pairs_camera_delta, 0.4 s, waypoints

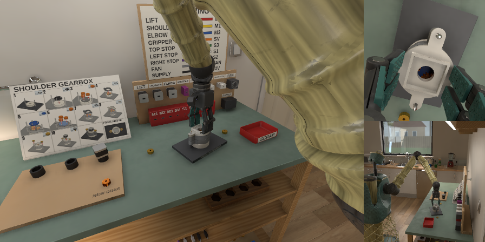R 76 16 692, 4 89 46, -62 -34 70, 62. Camera 1263, -3 -88 -47

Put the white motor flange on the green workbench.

position x=+0 y=+2 z=+1 rotation rx=+0.1 ry=+0.0 rz=+0.0 grip=-26
